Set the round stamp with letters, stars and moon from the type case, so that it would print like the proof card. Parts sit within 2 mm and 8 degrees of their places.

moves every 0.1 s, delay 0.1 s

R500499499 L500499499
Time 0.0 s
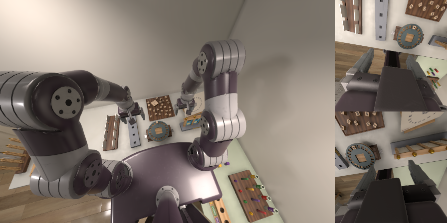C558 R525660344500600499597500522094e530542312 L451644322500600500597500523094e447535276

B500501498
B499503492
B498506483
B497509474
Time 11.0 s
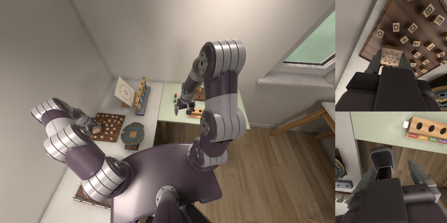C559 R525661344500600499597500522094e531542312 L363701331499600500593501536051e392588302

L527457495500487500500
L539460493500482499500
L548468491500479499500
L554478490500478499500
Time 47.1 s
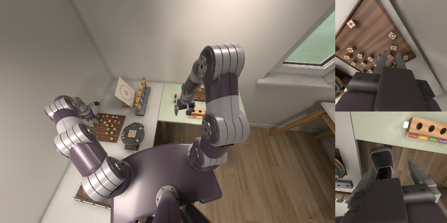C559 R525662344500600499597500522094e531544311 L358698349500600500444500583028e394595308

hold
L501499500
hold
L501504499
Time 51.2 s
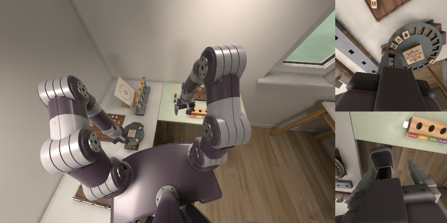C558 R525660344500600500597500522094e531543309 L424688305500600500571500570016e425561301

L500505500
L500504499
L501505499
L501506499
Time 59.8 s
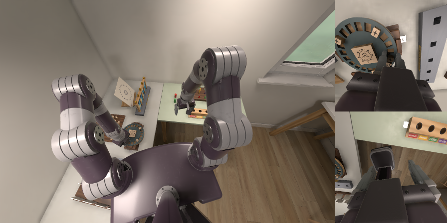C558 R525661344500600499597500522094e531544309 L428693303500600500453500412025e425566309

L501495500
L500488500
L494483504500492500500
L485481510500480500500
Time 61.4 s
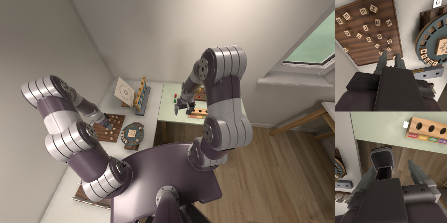C559 R525661344500600499597500522094e531544309 L393685330501600500589499454025e410564304

L473511520500464500500
L473512520500464500500
L474514519501465501500
L474515519501466501500
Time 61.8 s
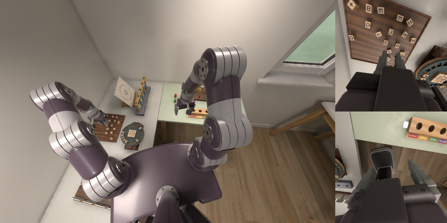C559 R525661344500600499597500522094e531544308 L382691339501600499600499505025e404573307

L478514517501470501500
L483511513501477501500
L489507508501485501500
hold
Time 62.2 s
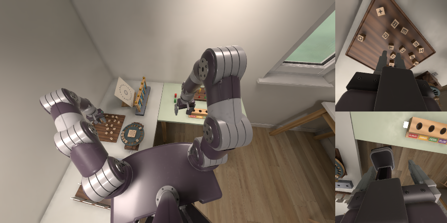C559 R525661344500600499597500522094e531544308 L373696345500600500590500543025e399584310

L500499500500498500500
L501498499500500500500
hold
L501504500
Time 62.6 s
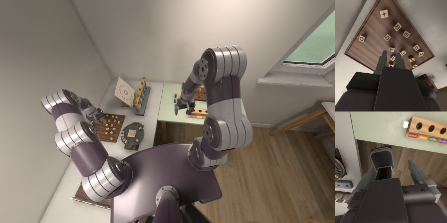C559 R525660344500600499597500522094e531544308 L372697346500600500589500546025e398585310

L501512500
L501518500
L501518499
L501513499
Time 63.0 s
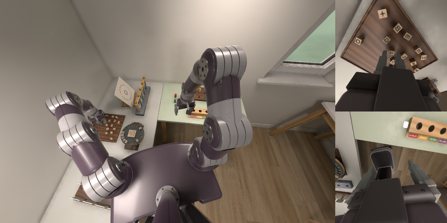C559 R525661344500600499597500522094e531544308 L372703346500600500589500546025e398589311

L501506500
L501502499
L501500499
L501499499500500500475
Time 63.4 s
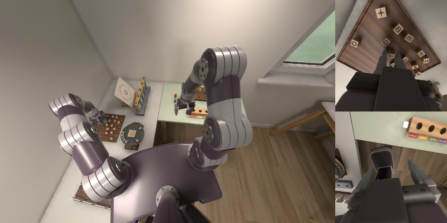C559 R525661344500600499597500522094e531544308 L372706346500600500589500546025e398593311

hold
hold
hold
L500495499
L500488499
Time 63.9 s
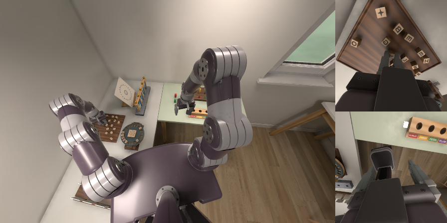C559 R525661344500600499597500522094e531544308 L372705346500600500589500546016e398593311

L504478497500499500500
L509467493500496500500
L519460487500491500500
L530460479500486500500
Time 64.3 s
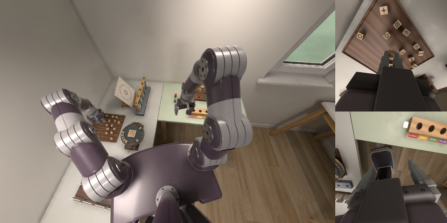C559 R525661344500600499597500522094e531544308 L375695344500600501587500550016e399584310

L539467472499483499500
L545477467499482499500
L548486466499482499500
L549491465499481499500
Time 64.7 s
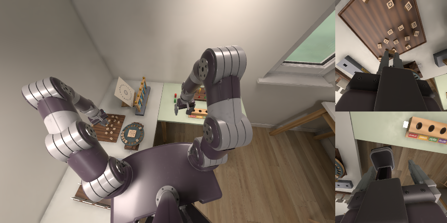C558 R525661344500600499597500522094e531544309 L391683333499600501572500569016e408566305

L550494464500481499500
L550497464500481499500
L550499464499481499500
L549501464499481499500
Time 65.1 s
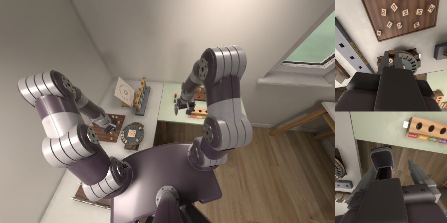C558 R525661344500600499597500522094e531544309 L411681318499600501551500586016e418557301

L547504466500482499500
L542509470500483499500
L532510476499485499500
L522509483500489499500
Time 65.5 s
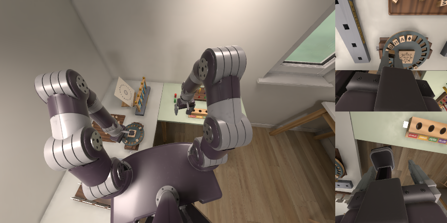C558 R525661344500600499597500522094e531544309 L429683305500600500527500596016e428556302

L512506490500494499500
L505502495
hold
hold
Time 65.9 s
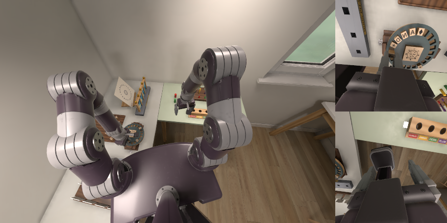C558 R525661344500600499597500522094e531544309 L433686301501600500519500598016e432558304

hold
L500506499
L500511499
L500511500
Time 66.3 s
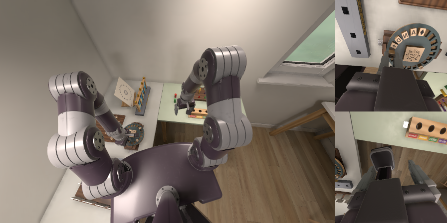C558 R525661345500600499597500522094e531544309 L433687301501600499520500598016e431559305

L501508499
L501505499
L500504499
L500505499
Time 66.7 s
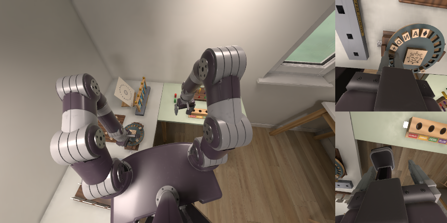C558 R525661344500600499597500522094e531544309 L433691301501600500520500598016e431563307

L500505499
L500503499
hold
hold
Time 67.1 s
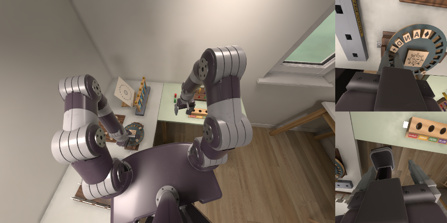C558 R525661344500600499597500522094e531544309 L433692301500600500520500598016e430565309

hold
L500501499500500500510
L500501499500500500507
hold
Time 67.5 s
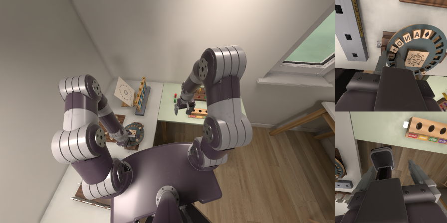C558 R525661344500600499597500522094e531544309 L433693301500600500519500598026e431565309

hold
L500495499
L500488500
L496483507501507500500
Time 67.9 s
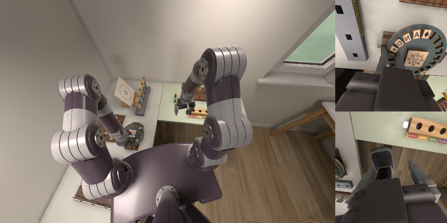C558 R525661344500600499597500522094e531544309 L433692301501600500520500598023e431565308

L488481517500520500500
L481484526500529501504
L478489532500534501500
L478494534500536500500
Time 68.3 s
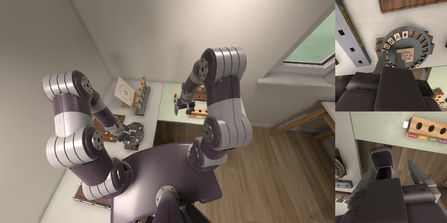C558 R525661345500600499597500522094e531544309 L428685310500600500548500588027e429558304

L478497534500537500500e489503505
Re499498503 L477499534500537500500e490507503
L477499533501538500500
L477500533501537501500
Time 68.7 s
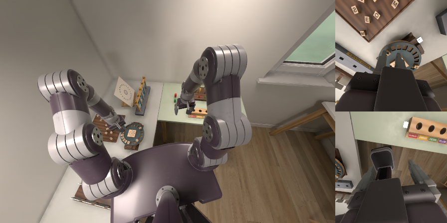C559 R525660344500600500597500522094e531543309 L418683325501600500587500550027e425559305

L478503533500536501500
L478505533500536501500
L478508533501536500500
L479511533501536500500
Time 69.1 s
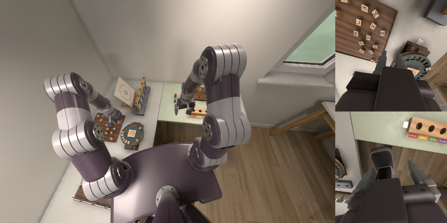C559 R525660344500600499597500522094e531543309 L409685339500600499600500499027e421565309

L479514531501534501500
L479515530501533501500
L480517530501533501500
L483516526501529501500
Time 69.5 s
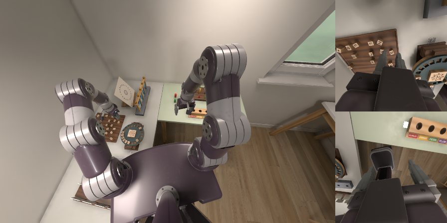C559 R525660344500600499597500522094e531543309 L400692353501600499587499450027e416576315

L488512519501522501500
L493507512501513500500
L498503504501506500500
L500500500
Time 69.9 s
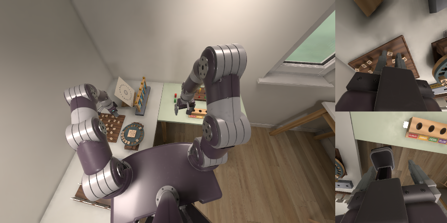C559 R525660344500600499597500522094e531543309 L395697360501600500570499428027e413586318

hold
hold
L500508499500499501497
L499517498
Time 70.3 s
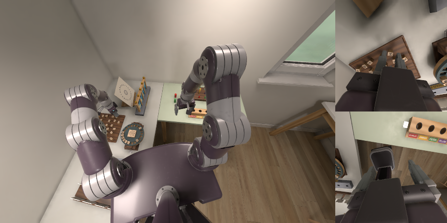C559 R525660344500600499597500522094e531543309 L395697361500600500569500428027e413586318

L499519498
L500516498500499500500
L501510499
L501504499
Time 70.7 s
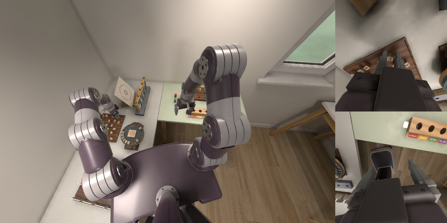C559 R525660344500600499597500522094e531543309 L395705360500600500570500429024e413592320

L501501499
hold
hold
L500499499500500500476
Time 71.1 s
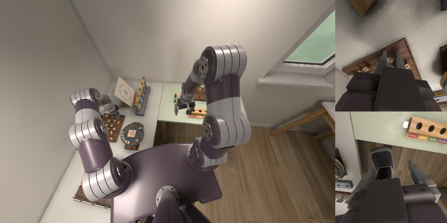C559 R525660344500600499597500522094e531543309 L395705360500600500570500429024e413594320

hold
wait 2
L500498499
L500492499
L501483498
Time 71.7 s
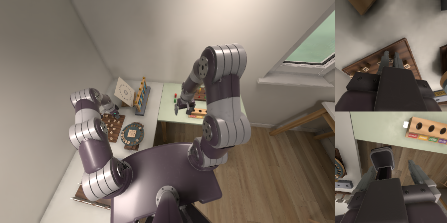C559 R525660344500600499597500522094e531543309 L395705360500600500570500429016e413593320

L505471494500502500500
L510463488500505500500
L518460477500508500500
L525463468500511500500
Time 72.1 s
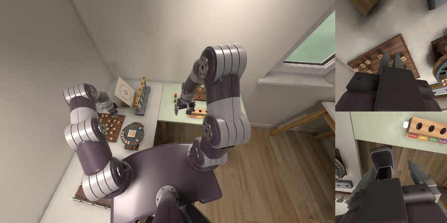C559 R525660344500600499597500522094e531543309 L397695358499600500568501427016e414583317

L530472460499514500500
L533481456498514499500
L535488454499514499500
L536493454499514499500
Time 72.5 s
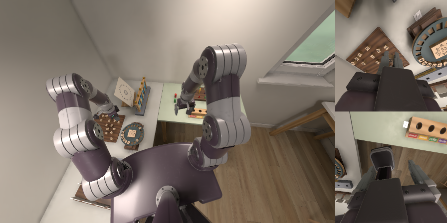C558 R525660344500600499597500522094e531543309 L408683343499600501554501416016e421565309

L536496453499515499500
L536498453499515499500
L536500453499514499500
Re500500499 L535503454499514500500e517494499
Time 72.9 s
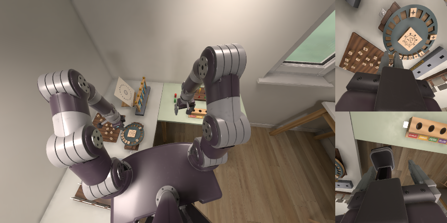C558 R525660344500600499597500522094e531543309 L422681323500600501535501406016e428556303

Re500501498 L532507458499514500500e516500507
L527510464500512500500
L520510474500509500500
L513507483500506499500
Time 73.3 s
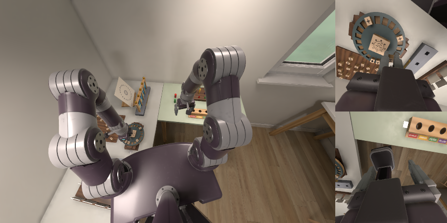C558 R525661344500600499597500522094e531544309 L435684306499600500516500401016e435557304

L506503491
hold
hold
hold
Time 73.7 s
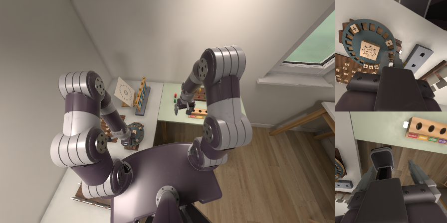C558 R525661344500600499597500522094e531544309 L439686302500600500511500401016e438559305

L501505499500501500500
L502511498
L501511499
L500507500
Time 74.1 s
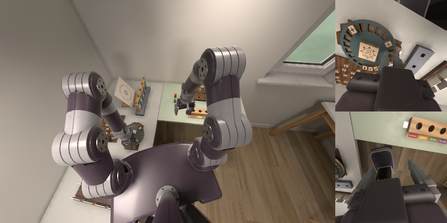C558 R525661345500600499597500522094e531544309 L439688302500600500510500400016e438561307

L499504500
L499502500
L500501500
L502500500
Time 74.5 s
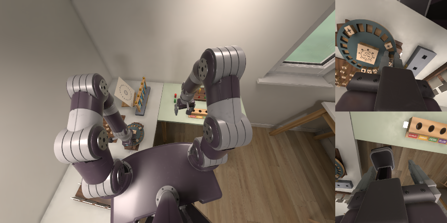C558 R525661344500600499597500522094e531544309 L439691302500600500510500401016e437564309

L502500499
L501500498
hold
L499500498
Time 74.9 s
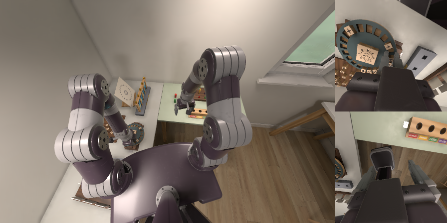C558 R525661344500600499597500522094e531544309 L439691302500600500510500401016e438564309

L500500498
L501501499
L501503500
L500505500
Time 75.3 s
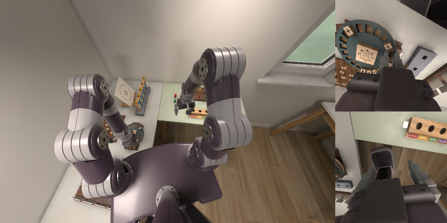C558 R525661344500600499597500522094e531544309 L439692302500600500510500401016e438565309

hold
L500502499
hold
hold
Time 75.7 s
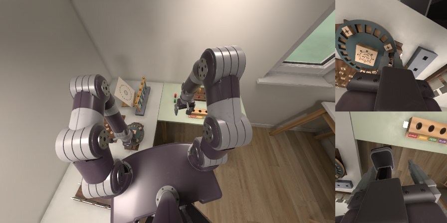C558 R525661345500600499597500522094e531544309 L439692302500600500510500400016e437566310

L500502499500500500510
L500502499500500500507
hold
hold
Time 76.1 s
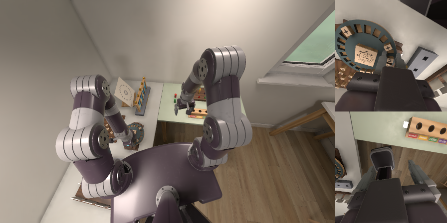C558 R525661344500600499597500522094e531544309 L439693302500600500510500400024e437566310

L500495499
L500488499
L491482504500497500500
L477480510500492500500
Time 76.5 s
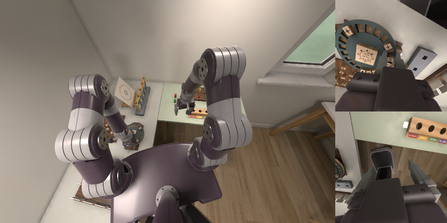C559 R525661344500600499597500522094e531544309 L439691302500600500510500401023e438564309

L464483516500488500504
L456490520500487500500
L453496522500486500500
Re500500501 L453501522500486500500e472506493
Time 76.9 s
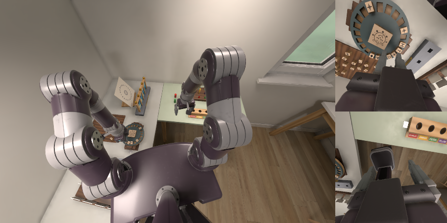C558 R525661345500600499597500522094e531544309 L426684308500600500525500403027e427557303

L454507523501486500500
L455515521501485500500
L458521519500486501500
L461524518500487501500
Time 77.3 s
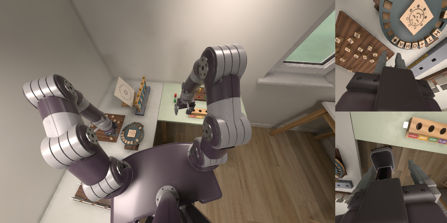C558 R525660344500600499597500522094e531543309 L409686317501600500542500409027e414562302

L468520515500489501500
L477514510500492501500
L486508506501495501500
hold
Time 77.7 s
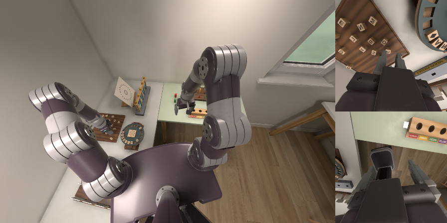C559 R525660344500600499597500522094e531543309 L393695324501600499558499418027e406572305

hold
L501500499500500501500
hold
hold
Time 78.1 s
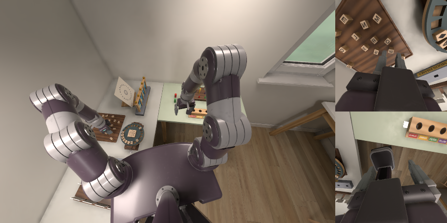C558 R525660344500600499597500522094e531543309 L391696325500600500559500420027e405573305

hold
L501508499
L501516500
L500516500
